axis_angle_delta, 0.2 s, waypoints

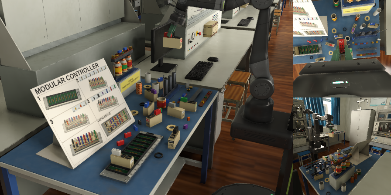R 570 1 483, 39 0 -92, 0 -100 0, 15. Base. Camera -96 1613 886, 41 -81 -41, -89 -45 -1

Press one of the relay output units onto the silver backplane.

position: -0.2 6.8 -4.0; rotation: 0.57 -0.13 0.81 0.3; gripper: 0.0
base: 0.0 0.0 0.0
